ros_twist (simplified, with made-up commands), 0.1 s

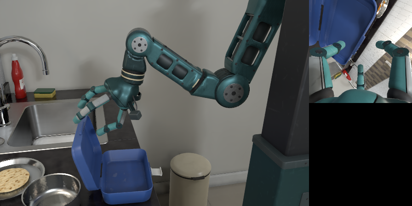R 149 471 207, 8 78 -62, 6 61 79, 87, tips 0 -52 153, 45 26 153, -45 26 153. Camera -542 452 525, 90 -21 -38, -22 -97 2

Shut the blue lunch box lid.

twist: {linear: {x: 0.002, y: 0.077, z: -0.085}, angular: {x: -0.17, y: 0.04, z: 0.00}}
gripper: {position: 0.087}
thumb: {thumb_x: 0.000, thumb_y: 0.000, thumb_z: 0.000}
index: {index_x: 0.000, index_y: 0.000, index_z: 0.000}
middle: {middle_x: 0.000, middle_y: 0.000, middle_z: 0.000}
